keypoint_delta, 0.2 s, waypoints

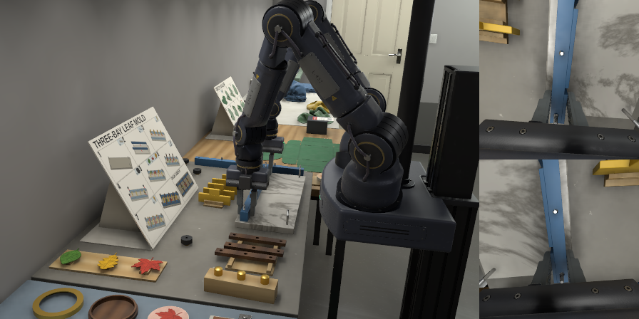R 106 531 1508, 0 100 -1, -98 0 21, 22. L 37 531 1175, 0 100 -1, 98 0 -21, 24. Base. Camera 570, 1 31 95, 100 -3 0

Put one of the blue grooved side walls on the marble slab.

R500501500511499497488499502 L500500500513500498488500503 B500500500
